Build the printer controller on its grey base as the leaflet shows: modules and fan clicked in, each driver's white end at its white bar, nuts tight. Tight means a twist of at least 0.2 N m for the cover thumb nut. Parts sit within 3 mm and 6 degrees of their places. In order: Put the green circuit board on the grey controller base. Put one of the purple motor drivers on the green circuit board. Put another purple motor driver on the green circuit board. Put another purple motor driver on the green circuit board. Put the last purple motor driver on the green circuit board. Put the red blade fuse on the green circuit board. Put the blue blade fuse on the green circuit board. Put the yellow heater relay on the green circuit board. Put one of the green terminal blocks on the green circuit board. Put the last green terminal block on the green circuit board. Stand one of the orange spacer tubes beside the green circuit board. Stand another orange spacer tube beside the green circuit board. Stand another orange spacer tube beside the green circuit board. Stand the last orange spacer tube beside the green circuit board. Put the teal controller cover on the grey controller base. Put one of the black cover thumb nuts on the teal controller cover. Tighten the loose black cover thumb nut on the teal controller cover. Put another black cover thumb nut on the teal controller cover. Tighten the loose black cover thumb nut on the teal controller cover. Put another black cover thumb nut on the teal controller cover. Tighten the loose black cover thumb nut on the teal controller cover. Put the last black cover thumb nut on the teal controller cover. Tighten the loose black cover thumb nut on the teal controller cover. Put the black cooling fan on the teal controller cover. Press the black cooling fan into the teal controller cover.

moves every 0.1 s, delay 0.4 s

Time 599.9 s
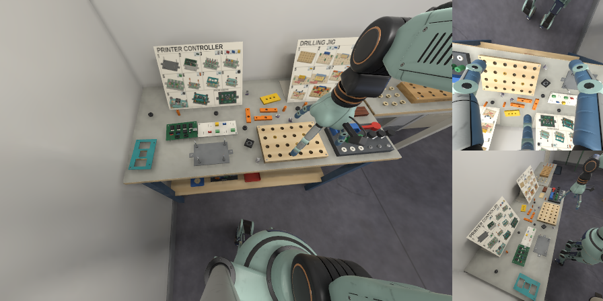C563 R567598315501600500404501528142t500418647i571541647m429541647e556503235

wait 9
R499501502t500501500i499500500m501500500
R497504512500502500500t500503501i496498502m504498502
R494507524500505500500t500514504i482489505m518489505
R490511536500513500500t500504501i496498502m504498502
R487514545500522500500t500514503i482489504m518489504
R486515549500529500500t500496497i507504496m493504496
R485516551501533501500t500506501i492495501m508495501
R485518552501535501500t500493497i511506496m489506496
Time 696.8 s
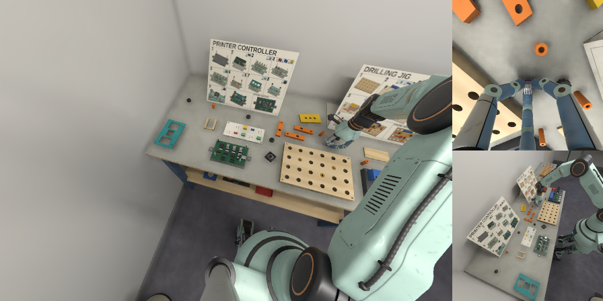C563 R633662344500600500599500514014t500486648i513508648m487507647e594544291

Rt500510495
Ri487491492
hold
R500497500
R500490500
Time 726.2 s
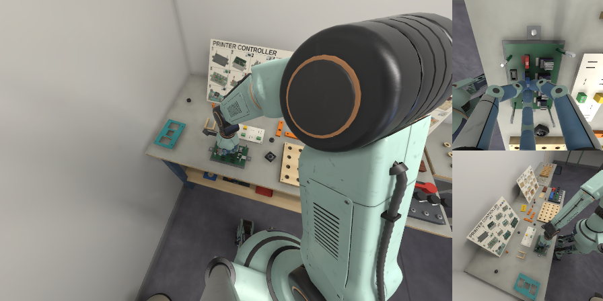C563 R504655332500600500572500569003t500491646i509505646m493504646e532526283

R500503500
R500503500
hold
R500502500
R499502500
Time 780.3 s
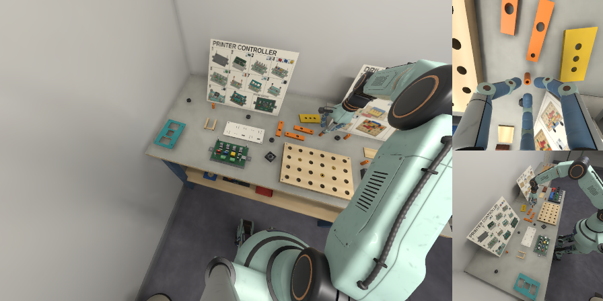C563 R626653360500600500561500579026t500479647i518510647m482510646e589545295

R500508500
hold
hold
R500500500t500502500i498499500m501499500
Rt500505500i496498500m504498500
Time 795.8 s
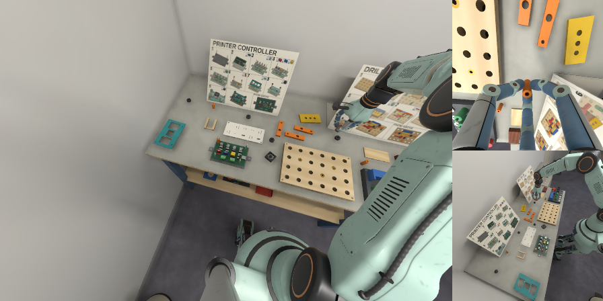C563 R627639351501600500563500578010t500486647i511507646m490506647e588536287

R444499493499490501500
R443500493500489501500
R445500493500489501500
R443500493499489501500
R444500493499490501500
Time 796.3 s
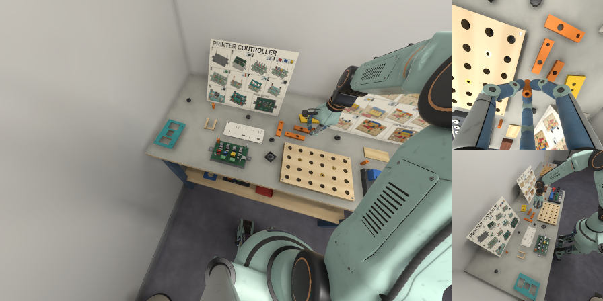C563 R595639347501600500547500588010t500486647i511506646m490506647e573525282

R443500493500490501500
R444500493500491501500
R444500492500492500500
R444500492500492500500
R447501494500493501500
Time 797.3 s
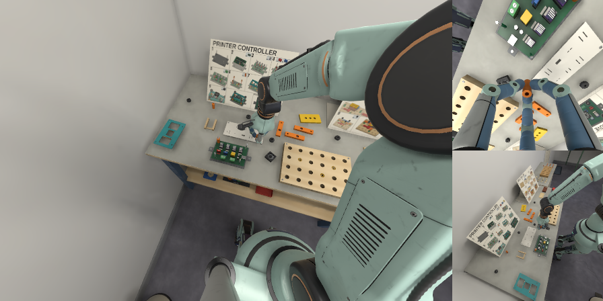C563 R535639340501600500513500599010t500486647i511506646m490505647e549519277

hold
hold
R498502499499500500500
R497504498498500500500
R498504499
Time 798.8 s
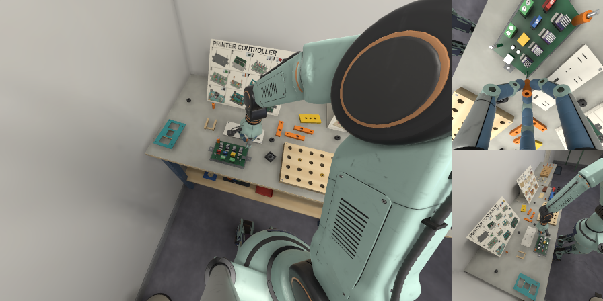C563 R528646339501600498510502600010t500486647i511506646m490505647e544522282

R500505500
R500510500
R501515500
R501517500
R500518500
R500517500
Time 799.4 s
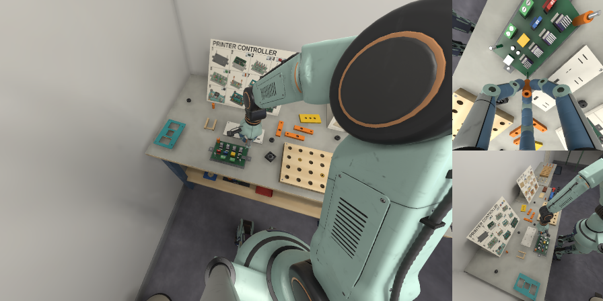C563 R527647339501600498510502600010t500486647i511506646m489505647e544523282

R500513500
R500509500
R500504500
hold
hold
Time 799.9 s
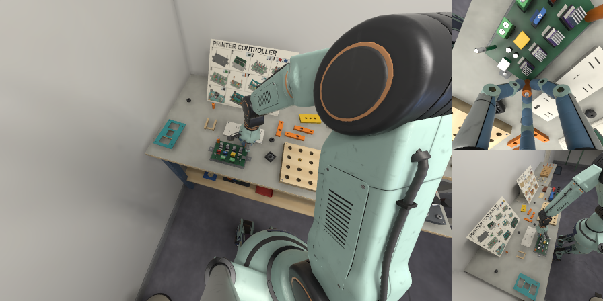C563 R528656339501600498510502600010t500486647i511506646m489505647e543527287

Rt500507496i493495496m508496495
Rt500502499i498498499m503499499
Rt500499500i501501500m499501500
Rt500497500i503502500m497501500
Rt500495500i504502500m495502500
Rt500494500i505503500m493504500
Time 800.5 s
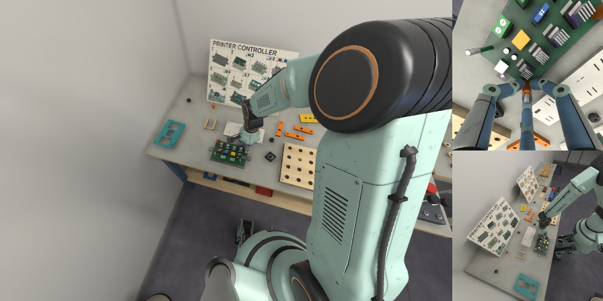C563 R528658339501600498510502600010t500486647i511506646m489505647e542528288

Rt500497500m495504500
Ri502501500m498503500
Rt500501500m500501500
hold
hold
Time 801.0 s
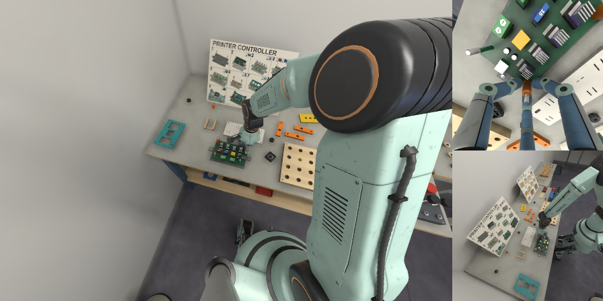C563 R528658339501600498510502600020t500480647i515509646m485507647e542528288

R500486500
R502471500t500499500i501501500m499501500
R512460498500502500500
R525459496500504500500
R542471495500506500500
R556486493499508500500
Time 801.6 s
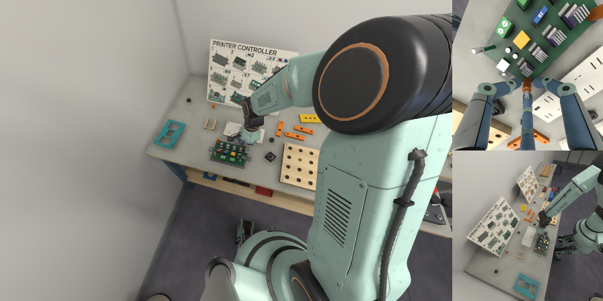C563 R528654339501600498509502600024t500480647i517510646m483510647e543527287

R562495492499510499500
R562499492500511499500
R564500492500512499500
R564501492500513499500
R563501492500514499500
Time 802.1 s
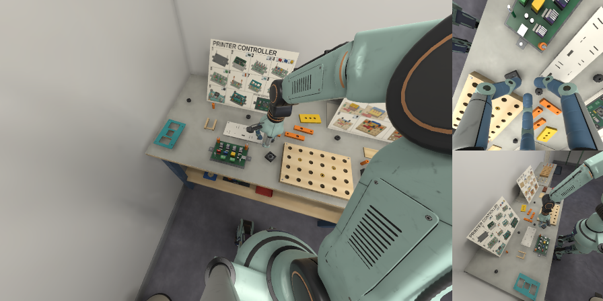C563 R548640336500600498520502598027t500479647i518511647m482511647e552517275

R563501492500514499500
R564500492501514499500
R563501491501514499500
R564501491500515499500
R563500492500514499500
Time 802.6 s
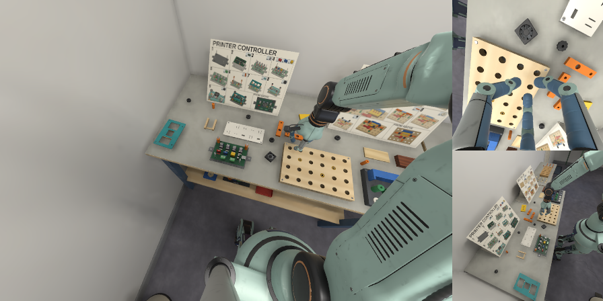C563 R582639331499600498543502590027t500479647i518511647m482511647e564516272

R563501492500514499500
R563501492500514499500
R562501492500512499500
R563501492500511499500
R563502492500511499500
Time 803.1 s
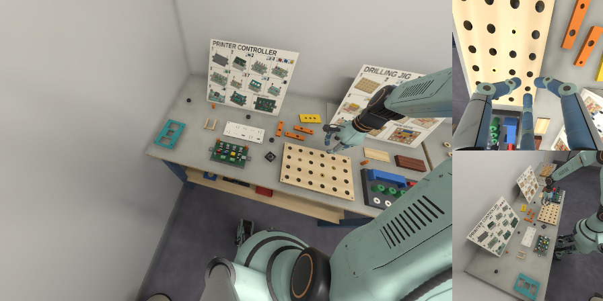C563 R616639326499600499565501576027t500479647i518511647m482511647e578519272

R562504492500510499500
R553513493500507499500
R541523494501505498500
R523528497501503498500
R507526500500501499500
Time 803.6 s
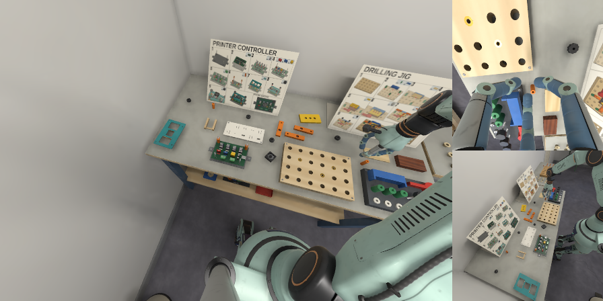C563 R650640321499600499581501559027t500479647i518511647m482511647e595528274

R500516501
hold
hold
hold
R497509499
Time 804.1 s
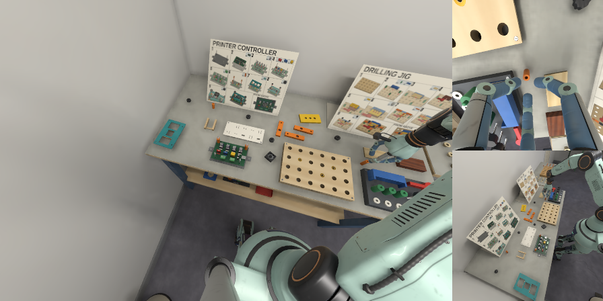C563 R665652319499600500584501554027t500479647i518511647m482511647e607540276

R495518499
R497521500
R499518500
R500513500
R500509500
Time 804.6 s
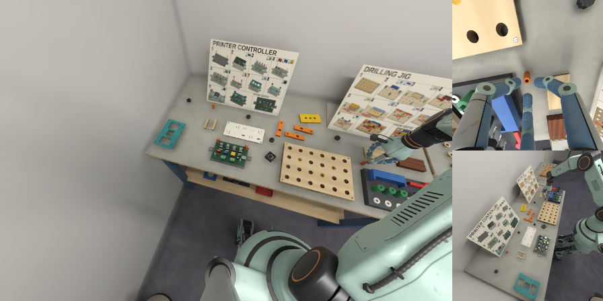C563 R664655319500600500584500554027t500479647i518511647m482511647e608541277

R500505500
hold
R500500500
Rt500506500i496498500m504497500
hold
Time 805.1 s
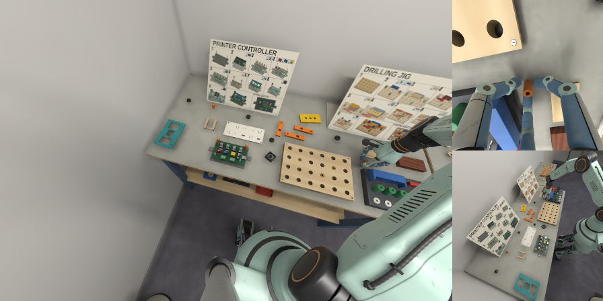C563 R664662319500600500584500554027t500479647i518511647m482511647e610545279

Rt500506500i496498500m505497500
Rt500506500i496497500m505497500
Rt500505500i496497500m505497500
Rt500506500i496497500m505497500
Rt500502499i497499499m503498499
Rt500505497i493496496m507496496
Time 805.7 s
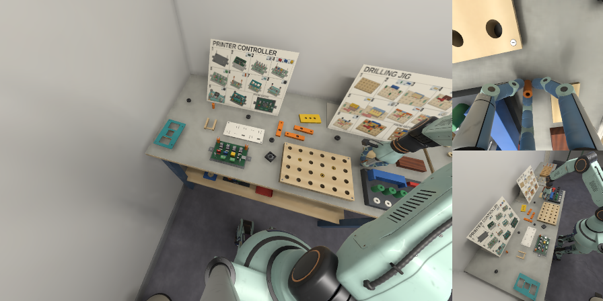C563 R664662319500600500584500554016t500485647i515509647m486508647e610545279

Rt500508494i489494493m511494492
Rt500509495m512493492
Rm511494493
hold
hold
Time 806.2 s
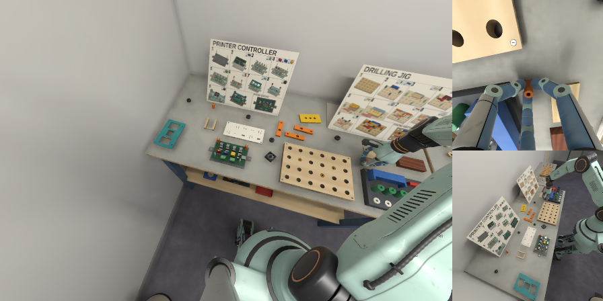C563 R664662319500600500584500554011t500488647i512507647m488507647e610545279

R500493500
R500485500
R500475499
R498467499
R488459500500496500500
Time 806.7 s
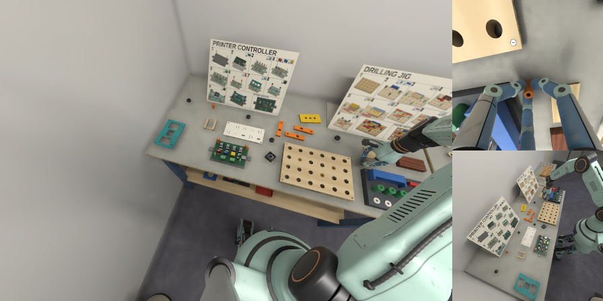C563 R664662319500600500584500554010t500488646i512507646m489506646e610545279

R475458500500492500500
R460469500500489500500
R448483500500486500500
R443493500499484501500
R443498500499482501500
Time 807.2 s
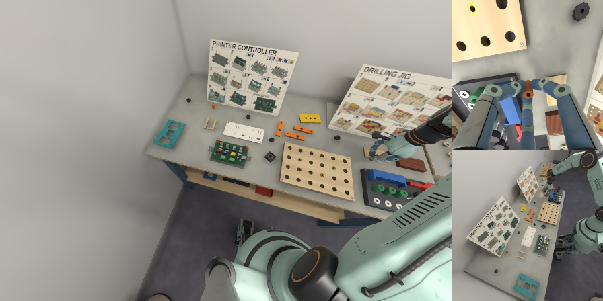C563 R660645319500600500582499557010t500489646i512507646m489506646e604536275

R443501500499480501500
R442501500500479501500
R443500500500479501500
R441500500500478501500
R443500500500477501500
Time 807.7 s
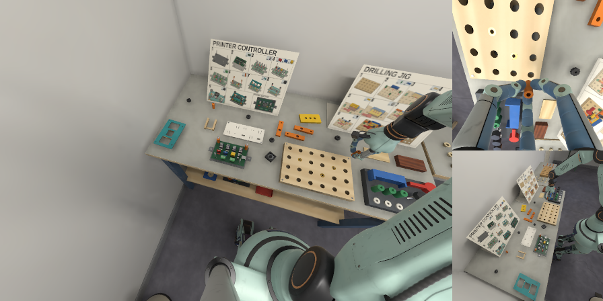C563 R632638319501600500562500579010t500489646i512507646m489506646e587522270

R442500500500476500500
R442500500499476500500
R442500500499476501500
R442500500500476501500
R443500500500477501500
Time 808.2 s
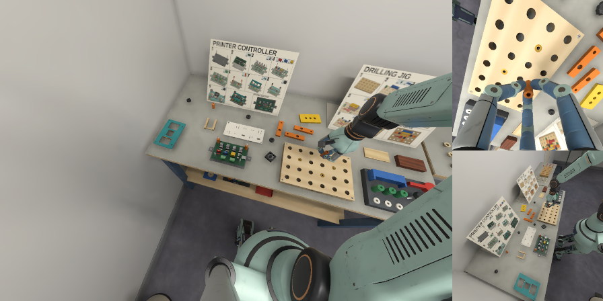C563 R600639319501600500524500597010t500489646i512507646m489506646e572515266

R443500500499478501500
R442500500499478501500
R443500500500479501500i490493494m510494494
R442500500500480501500
R441500500500481501500
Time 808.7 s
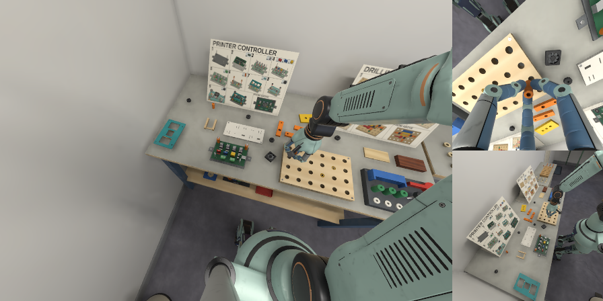C563 R569639319501600500480501598010t500489646i512507646m489506646e561511263

R442501500500483501500
R446502500499485501500
R451503500499488502500
R465510500500491502500
R481516501500494501500
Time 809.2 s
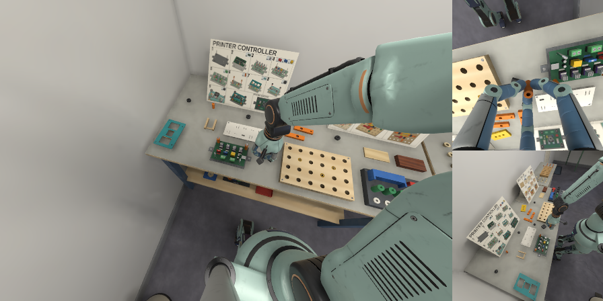C563 R537639319502600500445501583010t500488646i512506646m489506646e551511263

R494512501
hold
R500500500
hold
hold
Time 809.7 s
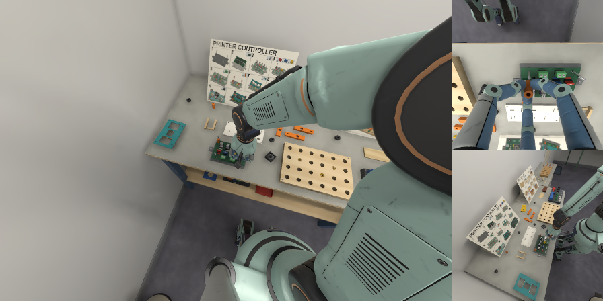C563 R519643319502600499431502572010t500488646i512506646m489506646e542514269

hold
hold
R501500501
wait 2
Ri489494494m509493495
hold
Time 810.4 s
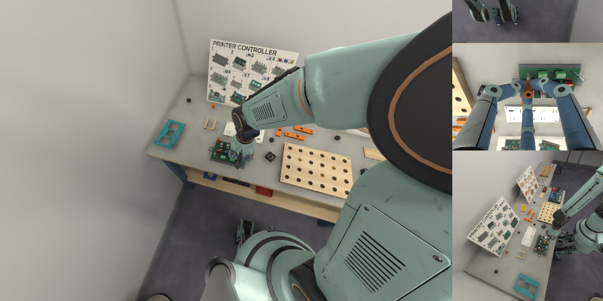C563 R519644319501600499431501572010t500488646i512506646m489506646e542515269

R499502499500500501500
R499505499499500503500
R500506499499500503500
R501504500
R500502501
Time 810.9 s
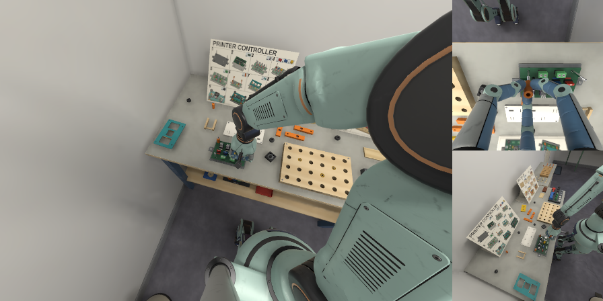C563 R519644320501600499431501572010t500488646i512507646m488506646e542515269

R500502502
R500502501
R500502500m511495495
R500502500
R500502500
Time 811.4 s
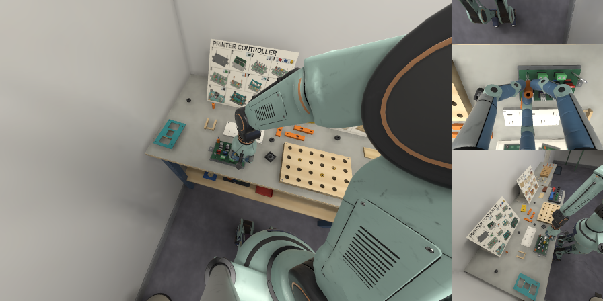C563 R519646319498600498431500572010t500488646i512507646m488506646e542515271

R500502500
hold
hold
hold
R500504500
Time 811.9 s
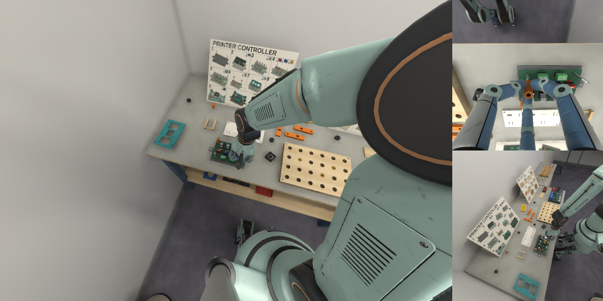C563 R519647320498600499431499572010t500488646i512507646m489506647e542516272

R500509500
R500514500
R500517500
R500519500
R500518500
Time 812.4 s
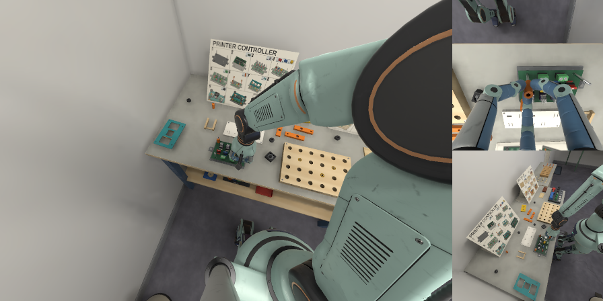C563 R519648320498600498431500572010t500488646i512507646m489506647e542516273

R500513500i490494495m510493494
R500508500
R500504500
hold
hold
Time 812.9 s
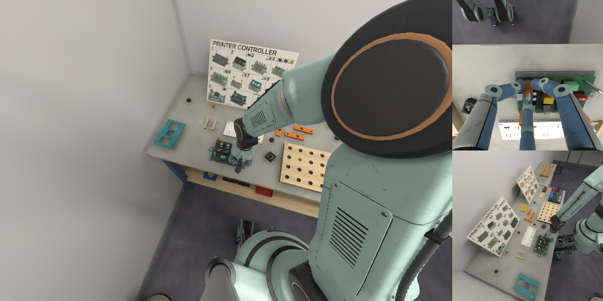C563 R519658319498600498431500572010t500488646i512507646m489506647e540521279

Rt500504498i495497497m505497497
Rt500500501i499500500m501500500
Rt500498500i502501500m498501500
Rt500496500i503502500m496502500
Rt500493499i505503500m494504500
Ri505503500m493504501
Ri502501500m492505502
Rm491505502
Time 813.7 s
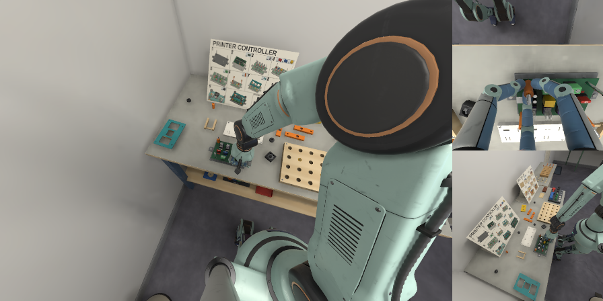C563 R519659320498600499431499572013t500486647i514508647m488506646e539522280

Ri499500500
Rm491505503
Rm490505504
Rm490506504
Rm489506504
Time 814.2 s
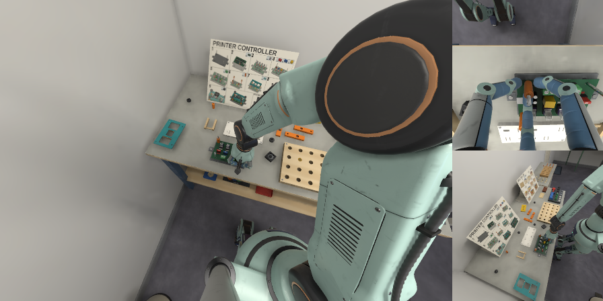C563 R519659319498600499431499572022t500480646i518510646m486508644e539522280

R500494501m489506505
R500482501m488506505
R500467502t500499500i501500500
R500455501m501499499
R499451508499502500500m506497498
R498452520499506500500
R496463535500511500500
R494478548500514499500m502499499
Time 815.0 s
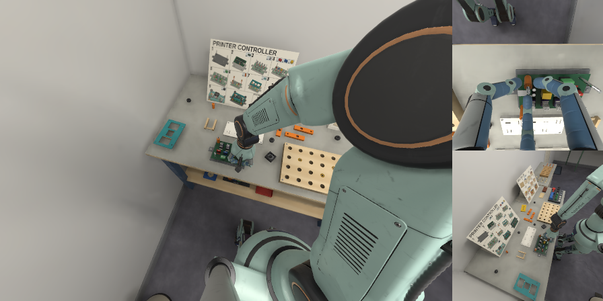C563 R519651319498600499431499572030t500480646i517510646m475514649e541518274

R493491555500516499500
R492497559500518499500
R493500558500519500500
R493501557501519500500
R493501558501518499500
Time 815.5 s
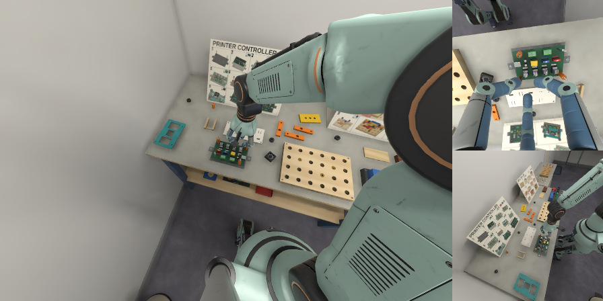C563 R517630334498600499442500581027t500479646i518510646m481511647e543515270

R493501558501517499500
R493502554501515499500
R494503550501513499500
R495508539501510500500
R497515522502506500500
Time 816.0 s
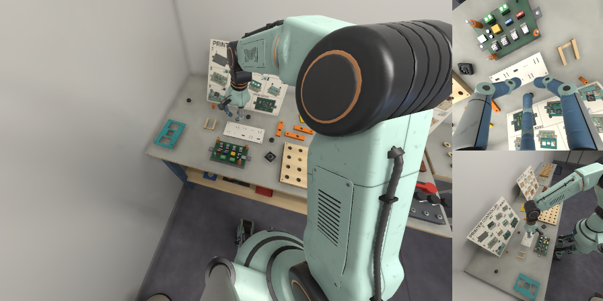C563 R514629365499600499473501596027t500479646i518510646m481511647e538531291

R499514510502503500500
R500507503501501500500
hold
hold
hold
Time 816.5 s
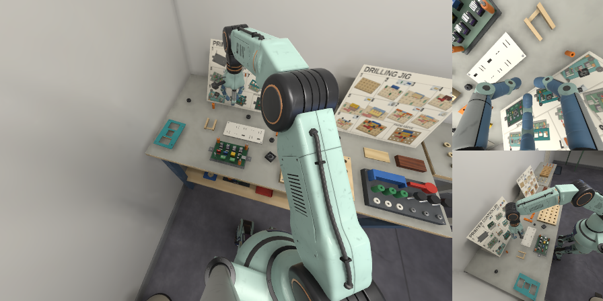C563 R511632388500600499494501600027t500479646i518510646m481511647e533553306

B501502500
B503507500
B505514500
R498501501 B508521500
B510527500
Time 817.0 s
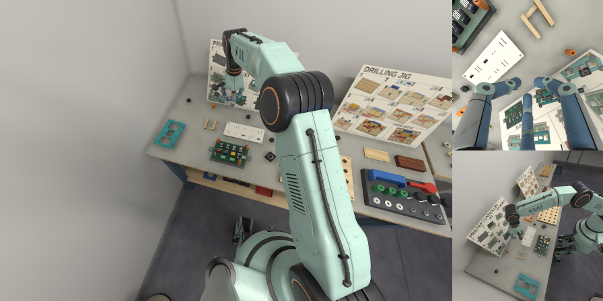C563 R511634389500600500495500600027t500479646i518510646m481511647e533554307

B511530501
B512532501
B512532500
B512530500
B510527500
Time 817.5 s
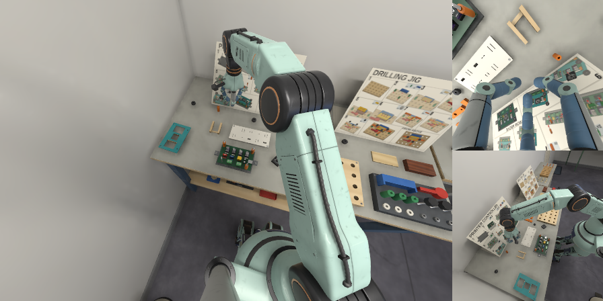C563 R511634389500600500495500600027t500479646i518510646m481511647e535554305

B508522500
B506516500
B503508500
hold
hold
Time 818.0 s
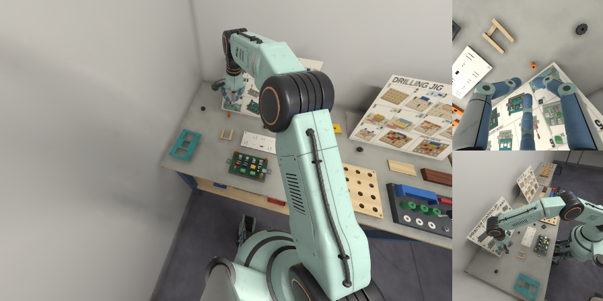C563 R511634389500600500495500600027t500479646i518510646m481511647e534554305

hold
hold
hold
R500492500
R501489501
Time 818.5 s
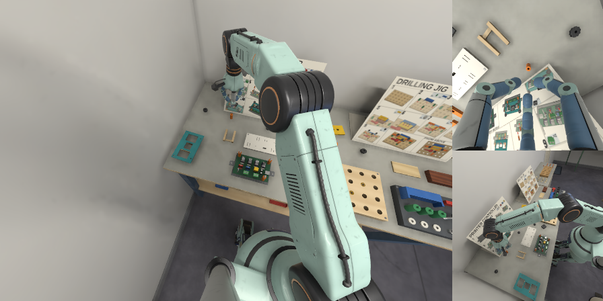C563 R511634389500600500495500600027t500479646i518510646m481511647e533554307

R500508502
R500532502500501500500
R500541501
R500538501
R501531500
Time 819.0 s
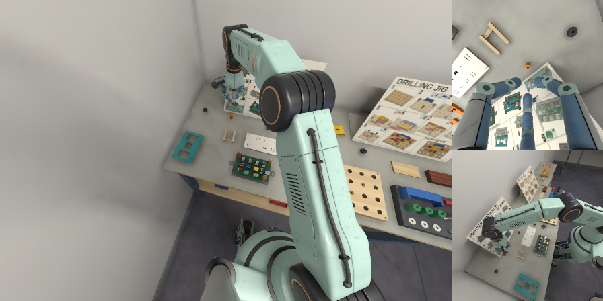C563 R511631389500600500495500600027t500479646i518510646m481511647e533554306

R501522500
R500511500
hold
hold
hold
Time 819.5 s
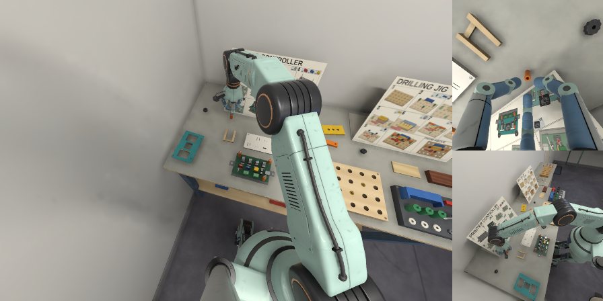C563 R511650390500600500496500600027t500479646i518510646m481511647e533561310

hold
R500500499
hold
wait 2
R500509500
R500518500
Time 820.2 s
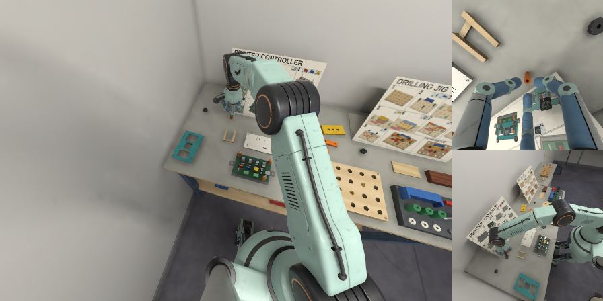C563 R511652389500600500496500600027t500479646i518510646m481511647e533562310

R500521501
R500516501
R500512500
R500510499
hold
